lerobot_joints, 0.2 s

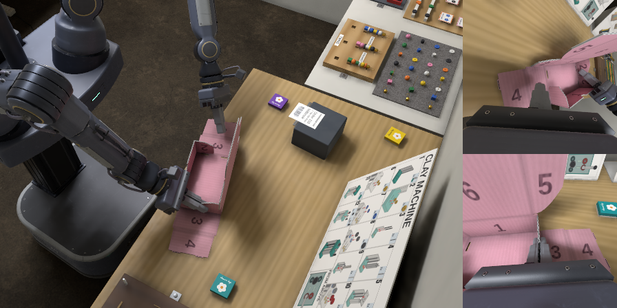R joints -13 68 -7 99 1 -34 -17, 606 -29 808, 73 28 -62, 36 -93 0, 2. L joints 49 55 35 111 11 -2 -39, 512 198 824, 52 -49 -70, 3 -81 58, 0. Torso joints 542. Base. Camera 979 -473 1896, -31 47 -83, 84 54 0
{"right_j1.pos": -13.5, "right_j2.pos": 67.9, "right_j3.pos": -7.1, "right_j4.pos": 99.2, "right_j5.pos": 0.6, "right_j6.pos": -34.0, "right_j7.pos": -16.8, "right_grip.pos": 2, "left_j1.pos": 49.5, "left_j2.pos": 55.4, "left_j3.pos": 34.9, "left_j4.pos": 111.3, "left_j5.pos": 11.2, "left_j6.pos": -2.4, "left_j7.pos": -38.6, "left_grip.pos": 0, "t1.pos": 542.4, "forward.pos": 0.0, "left.pos": 0.0, "turn_left.pos": 0.0}

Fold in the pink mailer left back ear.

{"right_j1.pos": -13.5, "right_j2.pos": 67.9, "right_j3.pos": -7.1, "right_j4.pos": 99.2, "right_j5.pos": 0.6, "right_j6.pos": -34.1, "right_j7.pos": -16.8, "right_grip.pos": 0, "left_j1.pos": 52.3, "left_j2.pos": 57.2, "left_j3.pos": 37.2, "left_j4.pos": 112.8, "left_j5.pos": 6.0, "left_j6.pos": -10.4, "left_j7.pos": -42.5, "left_grip.pos": 0, "t1.pos": 542.4, "forward.pos": 0.0, "left.pos": 0.0, "turn_left.pos": 0.0}
